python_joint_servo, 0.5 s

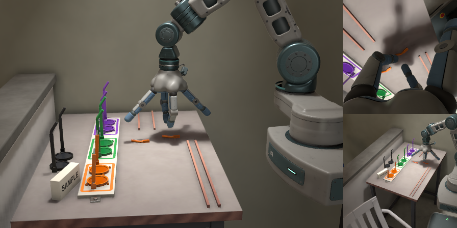R joints 97 -72 21 112 0 46 -117, 371 -315 60, 1 0 -100, -4 100 0, 18, tips 0 -18 157, 124 0 138, 0 19 158, -124 0 138. Torso joints 546. Base. Camera 657 936 494, -22 -93 -31, -97 23 0
arm.servo_j([1.685, -1.253, 0.359, 1.962, -0.007, 0.808, -2.042])
arm.gripper.move(0.018)
arm.move_thumb(0.000, -0.018, 0.157)
arm.move_index(0.124, 0.000, 0.138)
arm.move_middle(0.000, 0.019, 0.158)
arm.move_ring(-0.124, 0.000, 0.138)
torso.move(0.546)
base.move(0.000, 0.000, 0.000)

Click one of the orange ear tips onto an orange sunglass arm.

arm.servo_j([1.685, -1.251, 0.364, 1.963, -0.003, 0.814, -2.067])
arm.move_middle(0.000, 0.018, 0.158)
arm.move_ring(-0.124, 0.000, 0.139)
